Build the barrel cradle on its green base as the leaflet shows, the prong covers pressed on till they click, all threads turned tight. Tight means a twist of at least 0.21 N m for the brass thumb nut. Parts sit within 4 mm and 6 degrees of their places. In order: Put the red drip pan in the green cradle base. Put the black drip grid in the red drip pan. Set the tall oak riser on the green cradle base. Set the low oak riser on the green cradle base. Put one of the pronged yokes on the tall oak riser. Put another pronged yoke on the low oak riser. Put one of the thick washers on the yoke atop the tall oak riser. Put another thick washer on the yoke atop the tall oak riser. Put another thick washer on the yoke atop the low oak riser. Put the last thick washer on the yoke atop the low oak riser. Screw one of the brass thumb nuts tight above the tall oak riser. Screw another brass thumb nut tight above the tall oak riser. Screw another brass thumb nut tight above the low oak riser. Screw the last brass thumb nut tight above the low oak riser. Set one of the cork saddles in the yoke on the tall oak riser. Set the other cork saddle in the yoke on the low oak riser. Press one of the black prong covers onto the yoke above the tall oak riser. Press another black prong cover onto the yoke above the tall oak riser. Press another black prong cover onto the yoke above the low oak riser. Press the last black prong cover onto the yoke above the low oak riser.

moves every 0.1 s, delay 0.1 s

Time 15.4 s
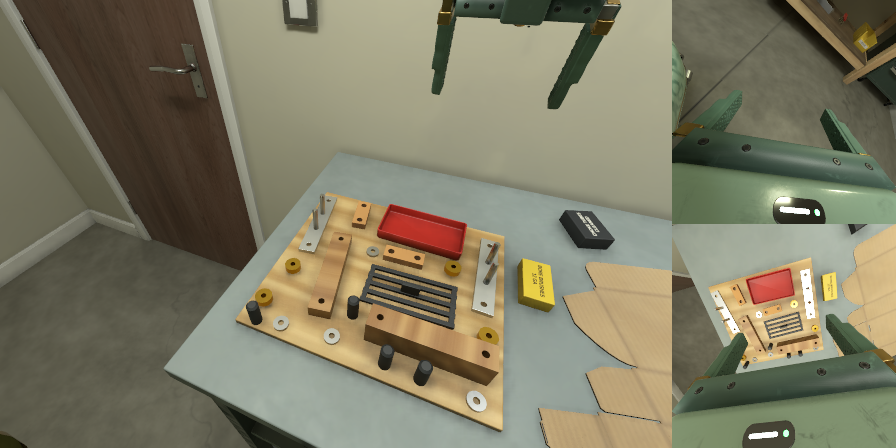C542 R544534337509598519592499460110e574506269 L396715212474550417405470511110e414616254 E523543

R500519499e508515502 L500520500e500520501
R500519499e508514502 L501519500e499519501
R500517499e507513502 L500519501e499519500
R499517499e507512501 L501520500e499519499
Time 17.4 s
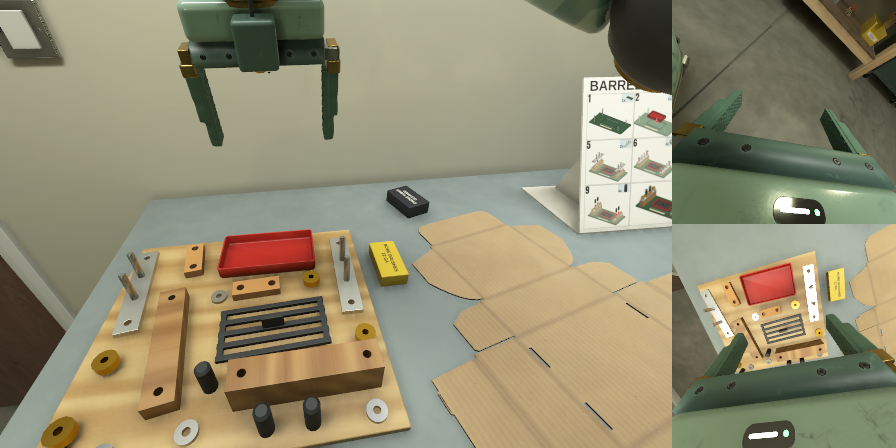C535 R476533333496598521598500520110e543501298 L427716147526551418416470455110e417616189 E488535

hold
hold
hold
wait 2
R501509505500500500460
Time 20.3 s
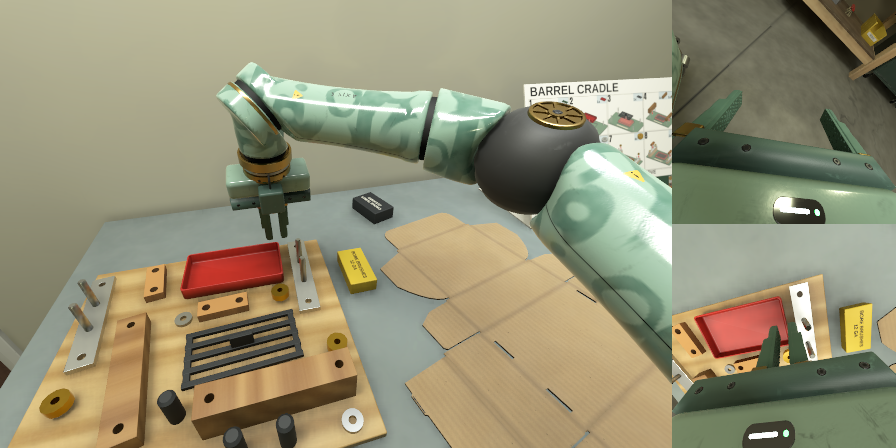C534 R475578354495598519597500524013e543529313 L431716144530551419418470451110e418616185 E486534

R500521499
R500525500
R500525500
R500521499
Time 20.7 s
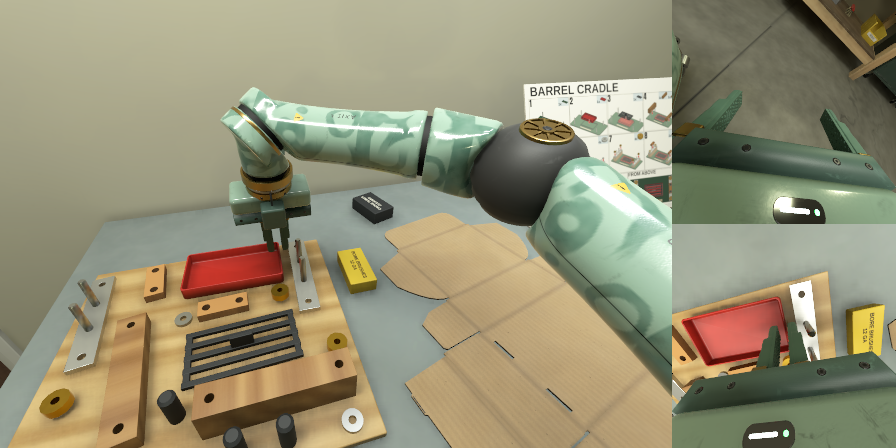C534 R475587354495598518597500524013e544534314 L431716144530551419418470451110e418616185 E486534

R500514499
R500508499
hold
R501501500
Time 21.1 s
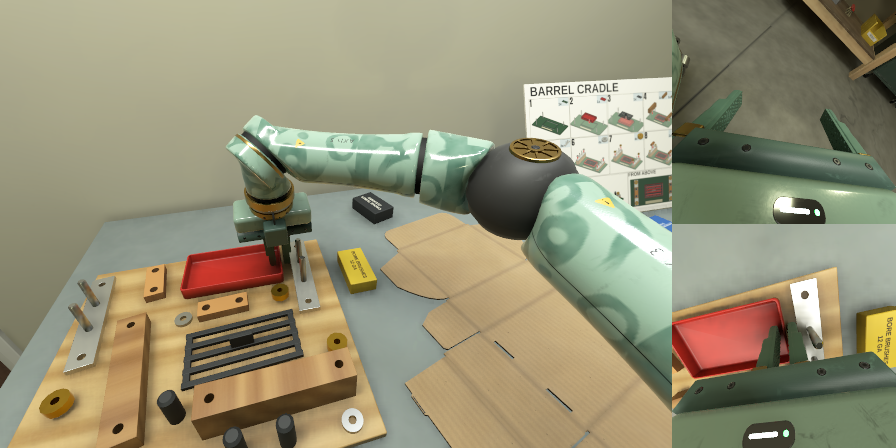C534 R475593354495598518597500524013e544537315 L431716144530551419418470451110e418616185 E486534

hold
hold
R500499499500500500487
hold
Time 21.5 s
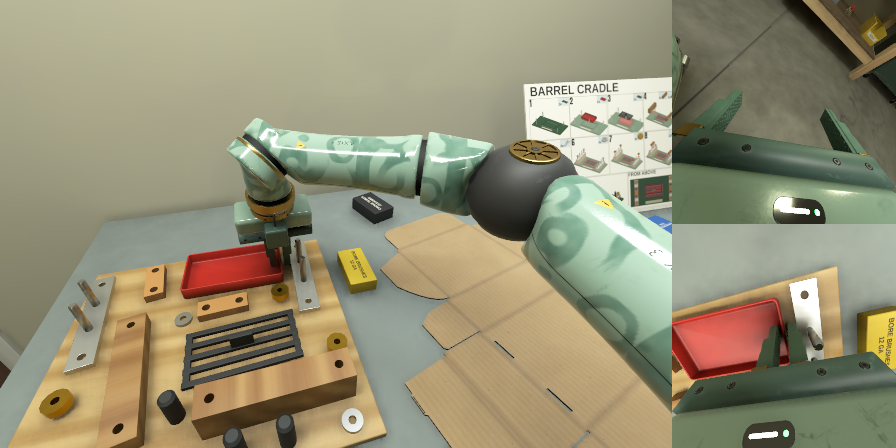C534 R475593354495598518597500524010e544537315 L431716144529551419418470451110e418616185 E486534

hold
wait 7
R500498500
R500491500
R501481500
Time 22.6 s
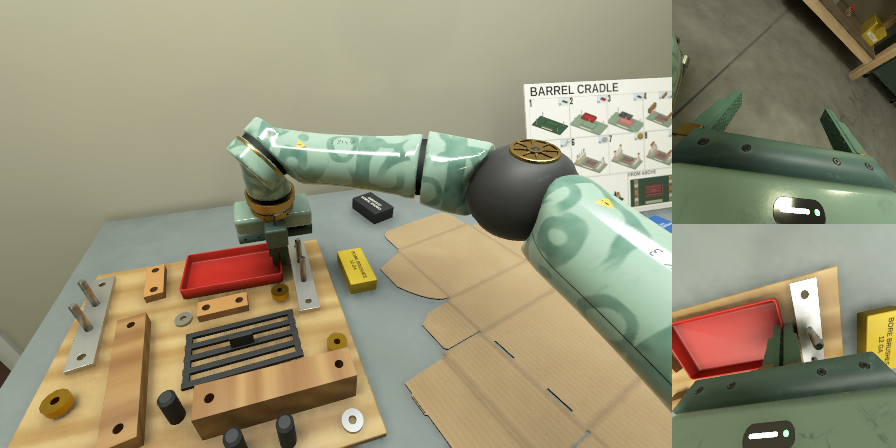C534 R475592354495598518597500524002e544536315 L431716144530551419418470451110e418616185 E486534

R501463499
R503449500
R512449500
R523457502
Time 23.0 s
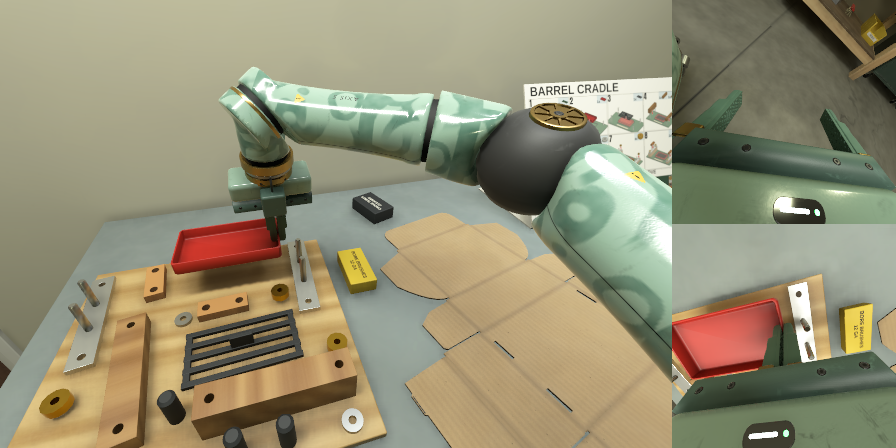C534 R477574354495598519597500524002e545526313 L431716144530551419418470451110e419616185 E486534

R539471504
R552484505
R562494506
R566498506
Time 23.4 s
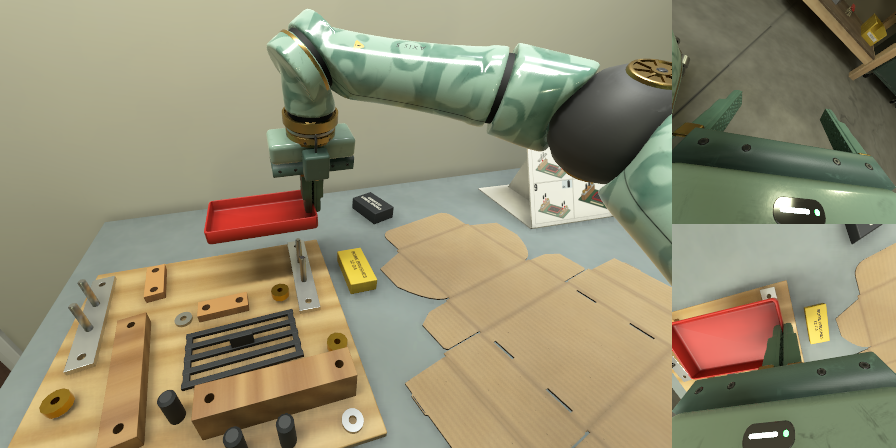C534 R497565357495598519597500524002e564520313 L431716144530551419418470451110e418616185 E486534

R568500506
R567500506
R568500506
R568500506
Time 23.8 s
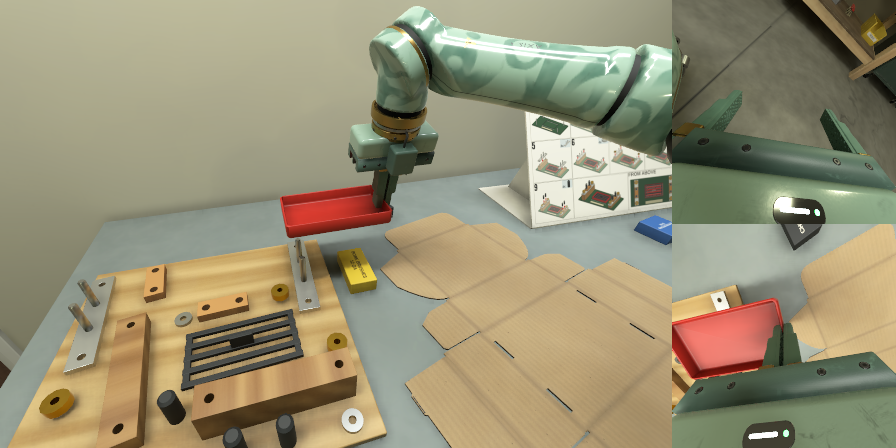C534 R525565359495598519597500524002e587522308 L431716144530551419418470451110e418616185 E486534

R568500507
R567500507
R568500507500500500500
R567500506
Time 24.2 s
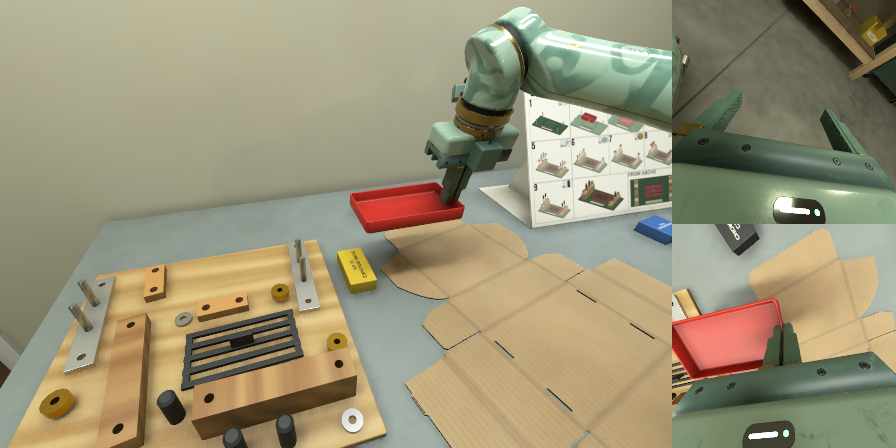C534 R554565362495598519597501524002e605524299 L431716144530551419418470451110e418616185 E486534

R567500506
R567500507
R567500507
R567499507
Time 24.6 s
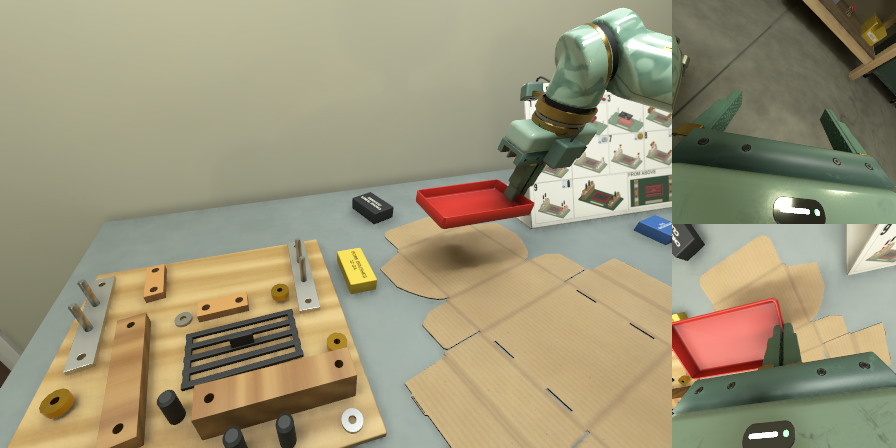C534 R582566365494598519597501525002e616528291 L431716144530551419418470451110e418616185 E486534

R567499507
R565500506
R559499506
R549499505
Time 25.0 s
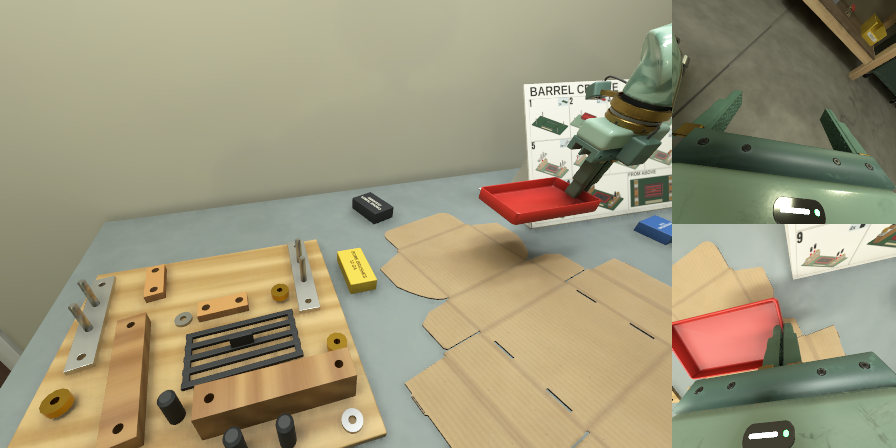C534 R609566368494598519597501524002e619529287 L431716144529551419418470451110e418616185 E486534

R534499504
R522499503
R510499502500500500500
hold
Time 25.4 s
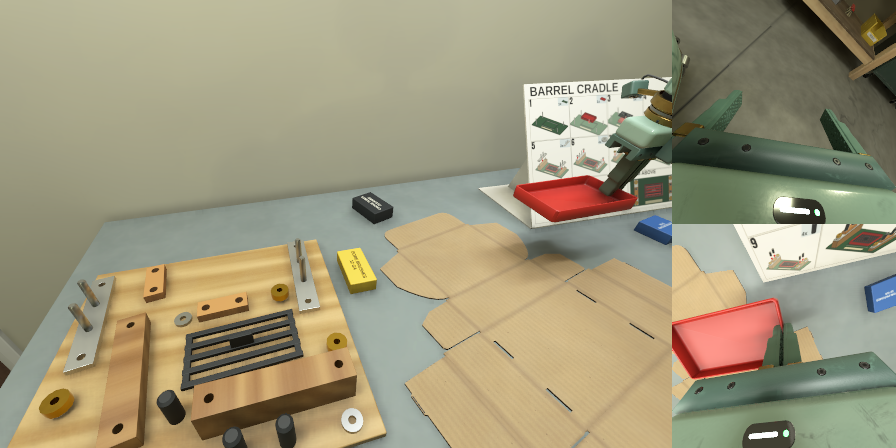C534 R620566369495598519597500524002e619529288 L431716144529551419418470451110e418616185 E486534

hold
hold
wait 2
B499498500
R500499499 B498494500
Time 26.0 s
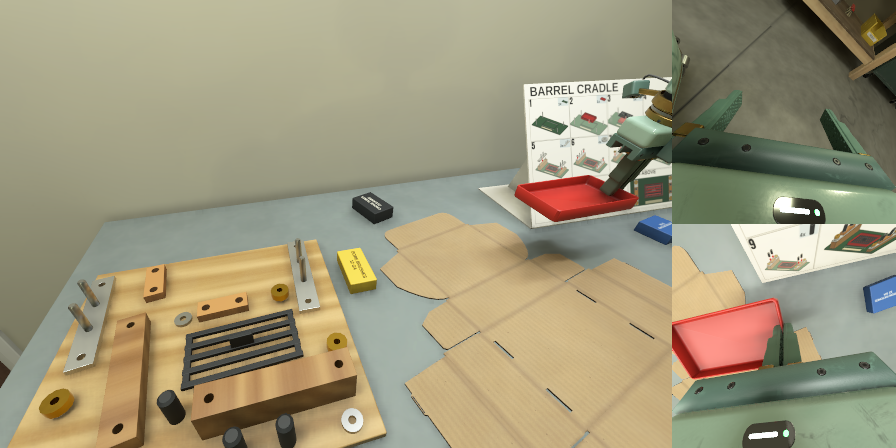C534 R620566369495598519597500524002e619529288 L431716144530551419418470451110e419616185 E486534

B497489501
B496485501
B495480501
B494476501
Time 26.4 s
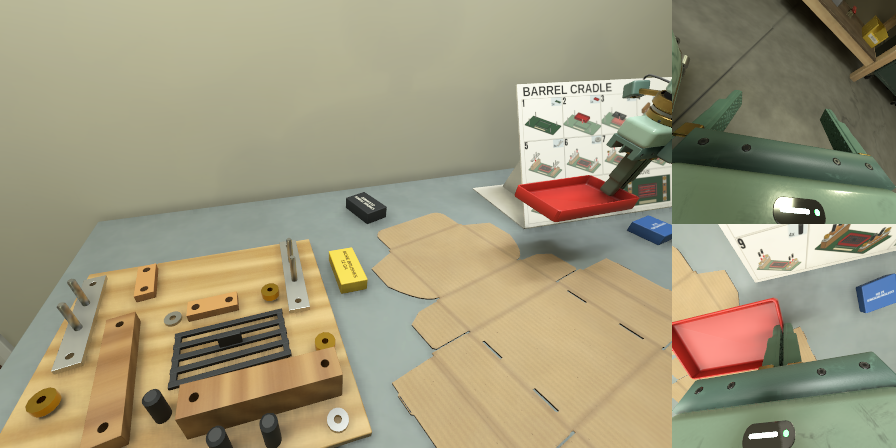C534 R620565369495598519597500524002e619529288 L431716144530551419418470451110e419616185 E486534

B493472501
B492469501
B490465502
B489461502
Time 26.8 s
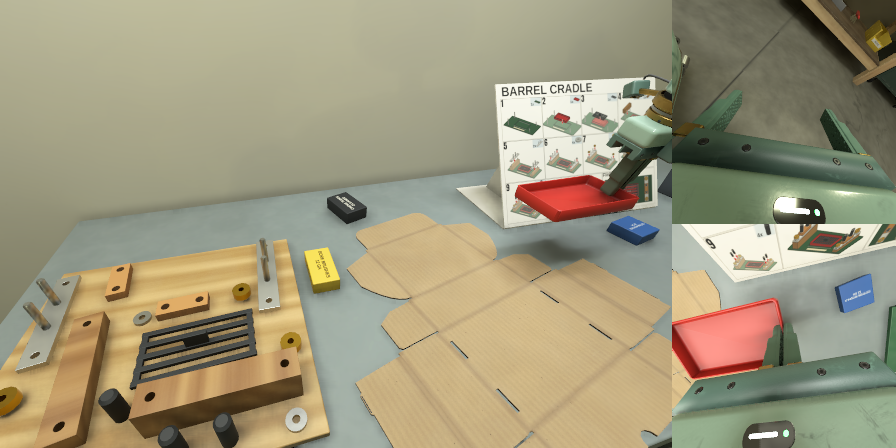C534 R620565369495598519597500524002e619529288 L431716144530551419418470451110e419616185 E486534

B489458502
B488456502
B487453502
B487451502
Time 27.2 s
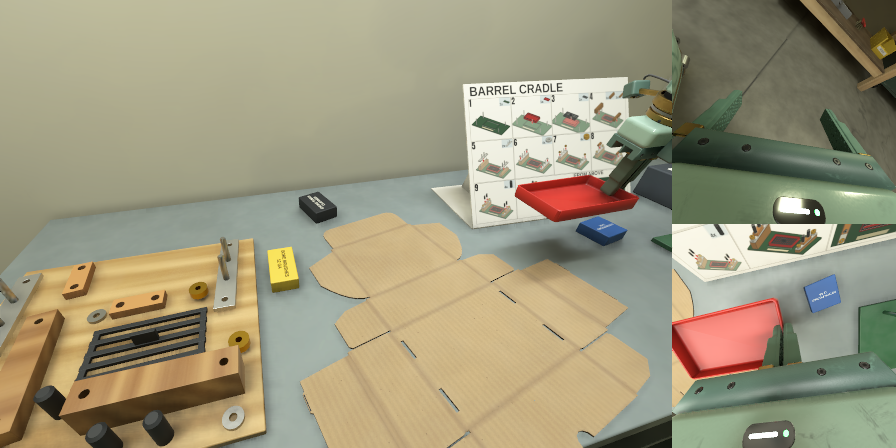C534 R620566369495598519597500524002e619529288 L431716144530551419418470451110e419616185 E486534

B487449502
B486447502
B485446502
B485445502
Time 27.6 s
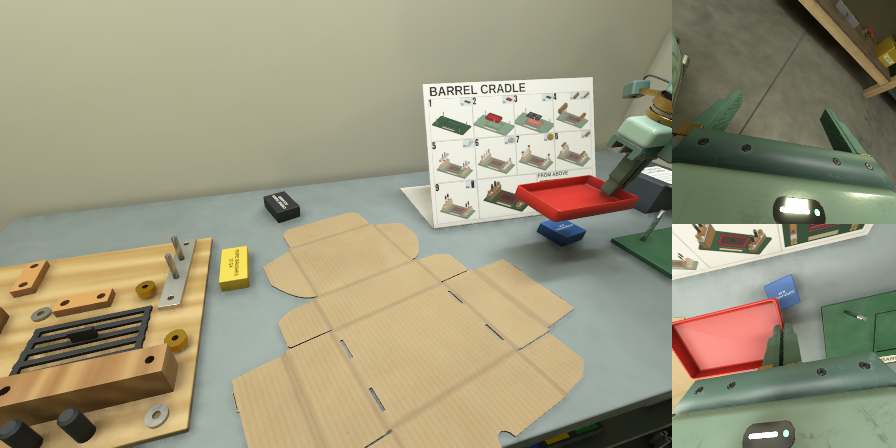C534 R620566369495598519597500524002e619529288 L431716144530551419418470451110e418616185 E486534

B485445503
B486444503
B486444503
B485446502
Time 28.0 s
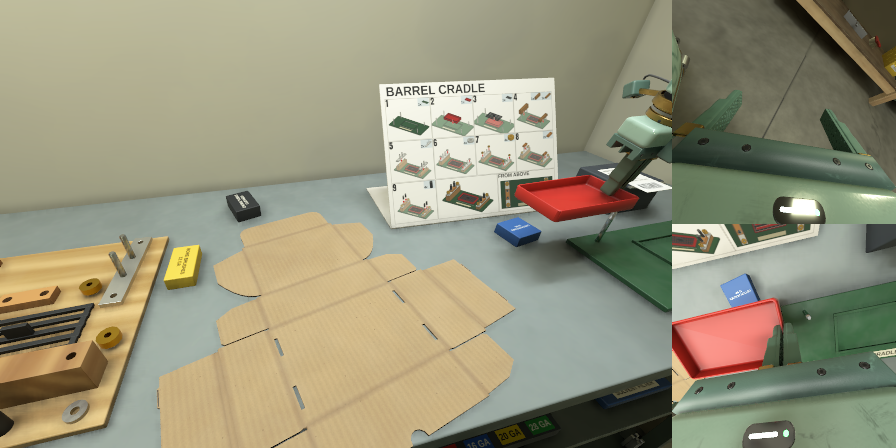C534 R620566369495598519597500524002e618529288 L431716144529551419418470451110e418616185 E486534

B485447502
B486448502
B487450502
B487451502
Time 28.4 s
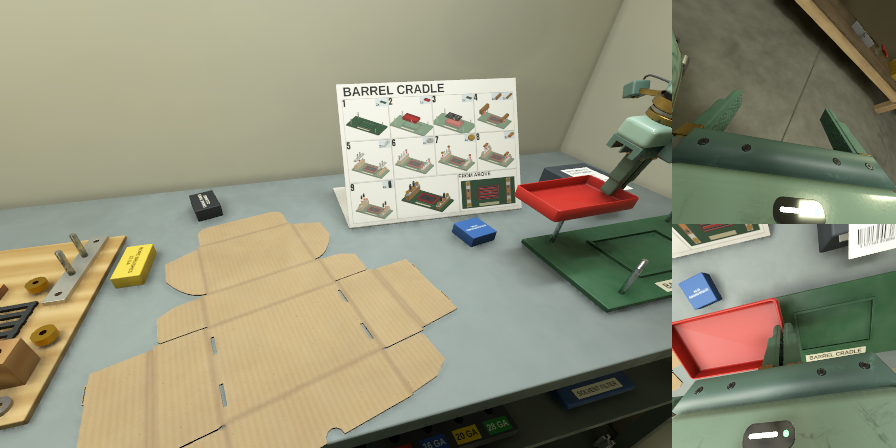C534 R620566369495598519597500524002e619529288 L431716144529551419418470451110e418616185 E486534

B488454502
B488457502
B489460502
B490462502
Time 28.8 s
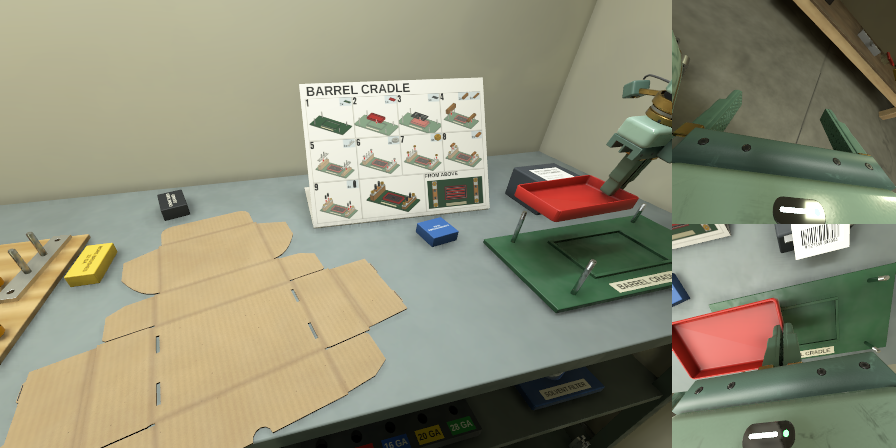C534 R620566369495598519597500524002e619529288 L431716144529551419418470451110e418616185 E486534

B491466501
B492470501
B493474501
B494478501
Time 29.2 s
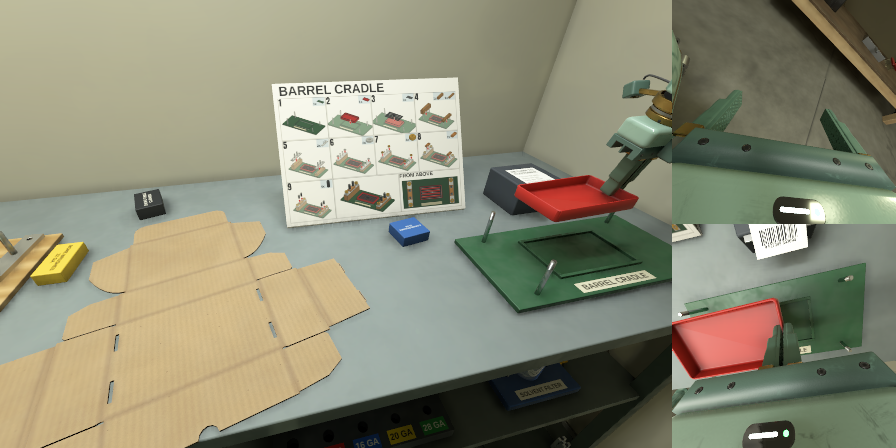C534 R620566369495598519597501524002e618529288 L431716144529551419418470451110e418616185 E486534

B495483501
B497487501
B498491500
hold
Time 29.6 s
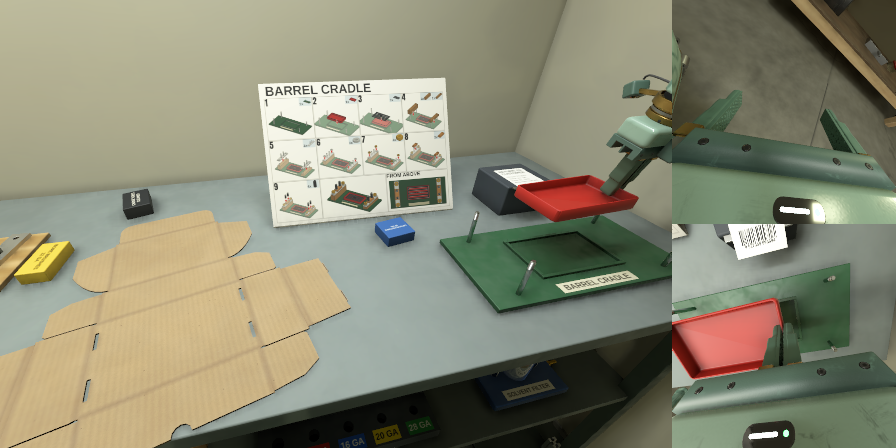C534 R620566369495598519597500524002e619529288 L431716144529551419418470451110e418616185 E486534

hold
hold
hold
hold
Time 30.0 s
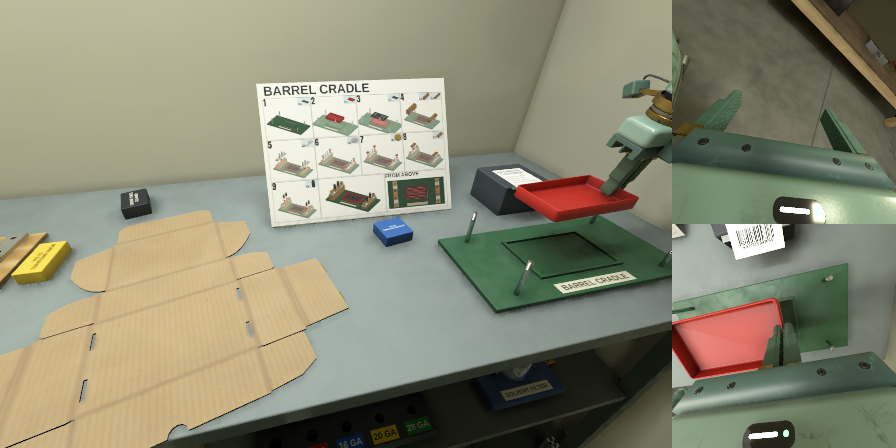C534 R620566369495598519597500524002e619529288 L431716144529551419418470451110e418616185 E486534

R502509498
R504520497
R508533496499501501500
R510540495
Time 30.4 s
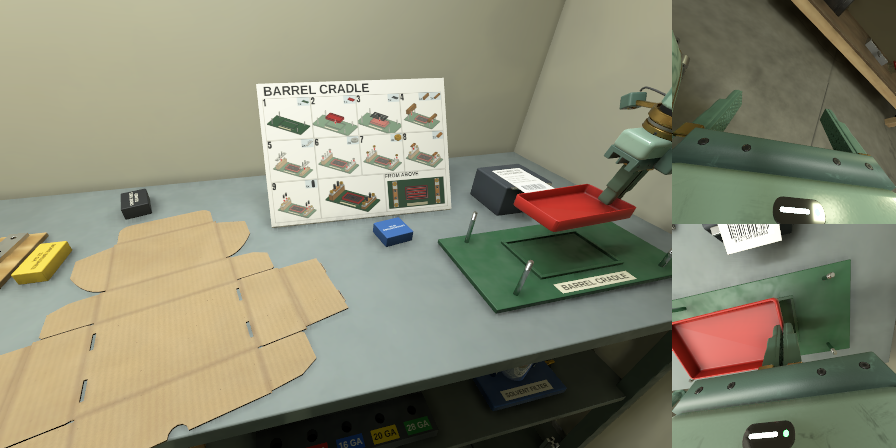C534 R622574368495598519597501524002e621533287 L431716144529551419418470451110e418616185 E486534

R508534495499501501500
R505522496
R502509498500501500500
R501502499
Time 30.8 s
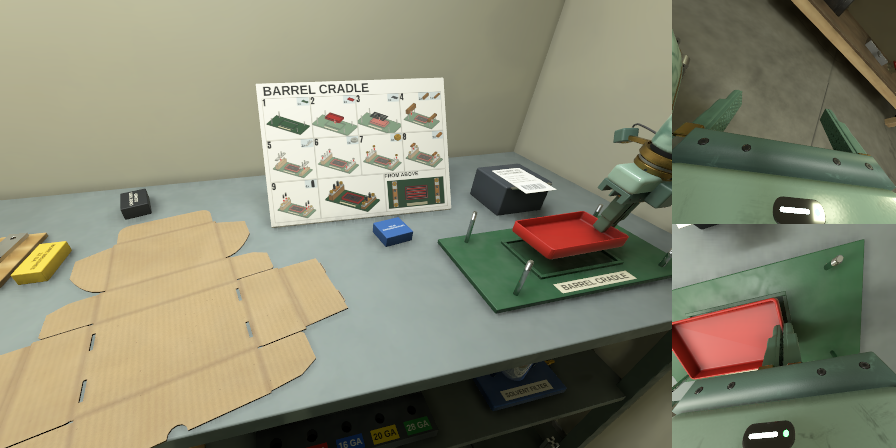C534 R624584367494598518597502522002e623537285 L431716144529551419418470451110e418616185 E486534

hold
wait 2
R500500499
R500502499
R500504500
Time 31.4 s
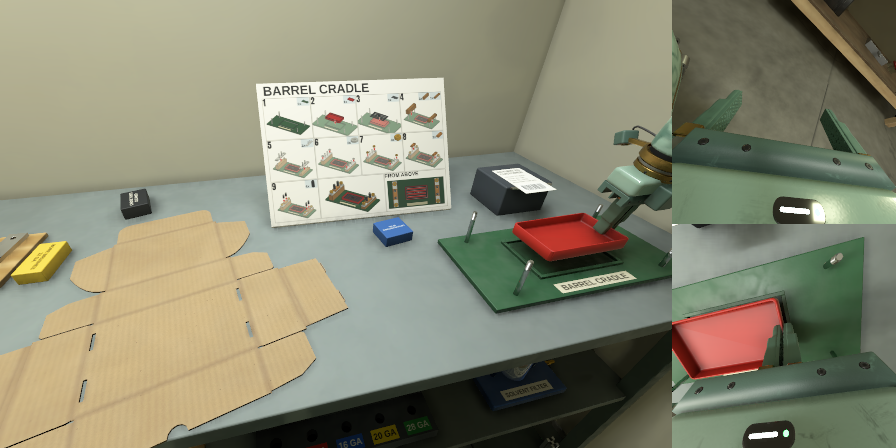C534 R624585367495598518597501522002e623537285 L431716144529551419418470451110e418616185 E486534

R501505500
R501505499
R501505499
R501505499
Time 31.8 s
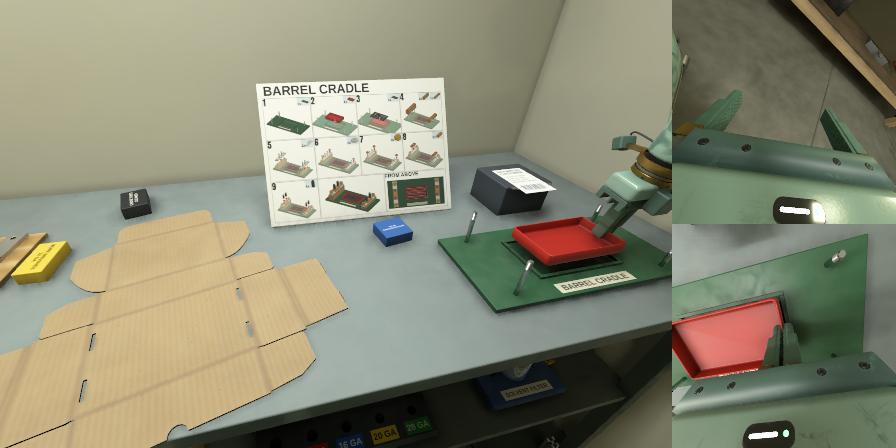C534 R625587367495598518597501522002e623538285 L431716144529551419418470451110e418616185 E486534

R501505500
R500505500
R500505499
R500505499
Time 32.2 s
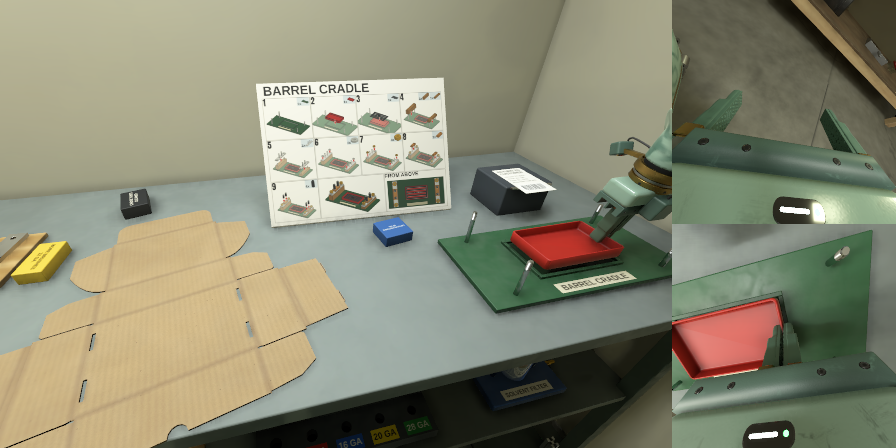C534 R625590367495598518597501522002e623539285 L431716144530551419418470451110e418616185 E486534

R500505499
R500505500
R501505500
hold
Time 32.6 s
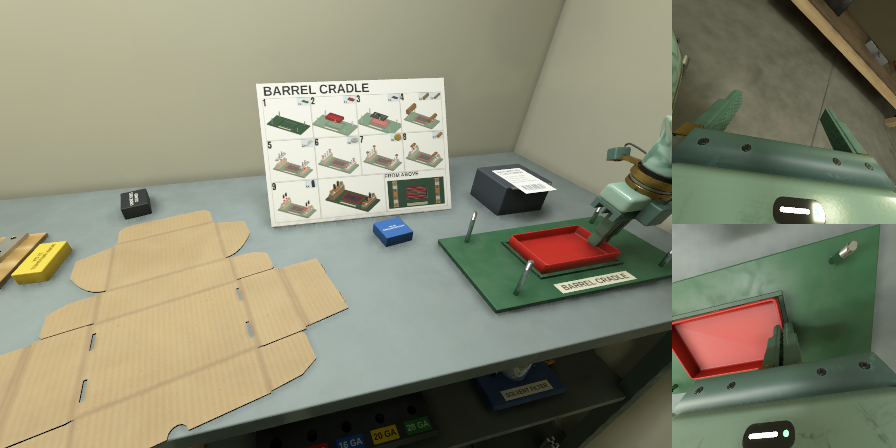C534 R625592367494598518598501522002e623540285 L431716144530551419418470451110e418616185 E486534

hold
R500502499500500500516
hold
hold
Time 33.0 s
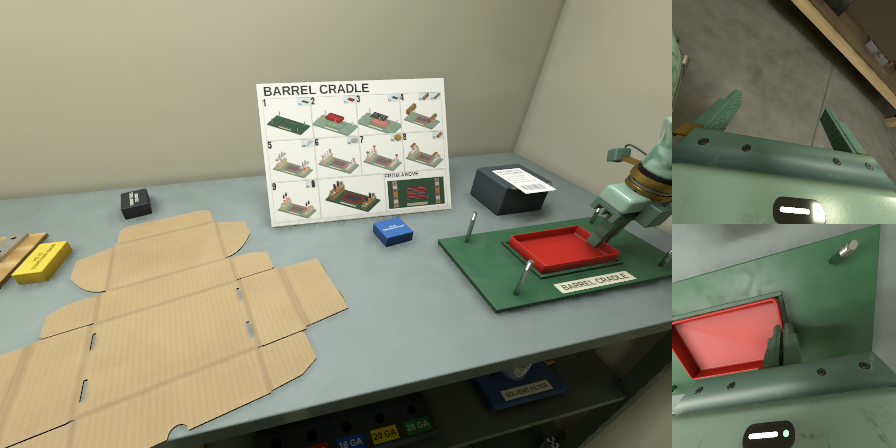C534 R625592367494598519598501522018e624540284 L431716144530551419418470451110e418616185 E486534

R501501500
hold
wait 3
R500497500
R500488500
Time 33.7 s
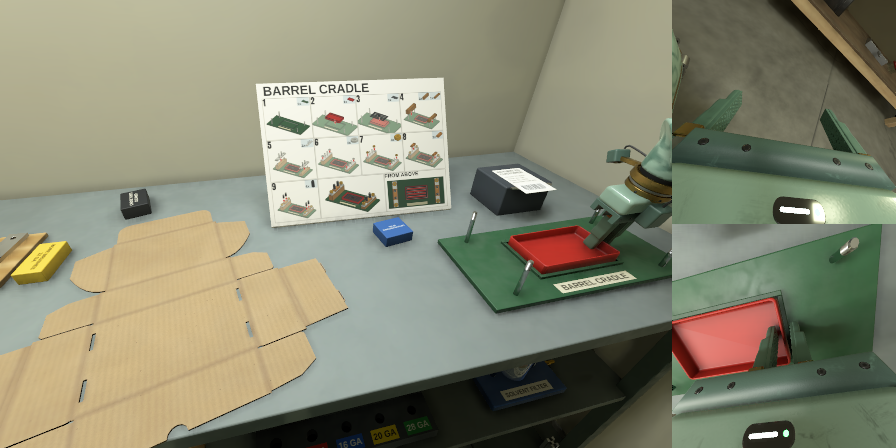C534 R625593367494598518598501522018e624540284 L431716144529551419418470451110e418616185 E486534

R500476500
R498459500500499500500
R494447499499498500500
R482449498498493499500
